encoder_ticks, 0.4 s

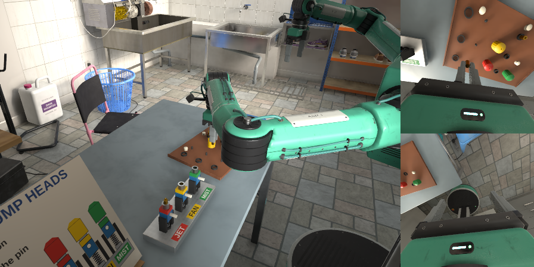R joints 112 40 -90 101 -70 100 -116, 549 -171 317, 0 0 -100, 0 -100 0, 110. L joints 87 59 -88 104 88 -90 61, 572 336 109, 0 0 -100, 28 -96 0, 10. Torso joints 552. Camera 30 1045 642, 56 -66 -50, -75 -66 3
3328,2497,1023,3203,1251,3189,726,110,3037,2722,1050,3235,3053,1028,2745,10,552

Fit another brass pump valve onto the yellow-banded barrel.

3327,2497,1023,3203,1250,3188,726,110,3051,2852,1068,3256,3073,999,2637,8,553
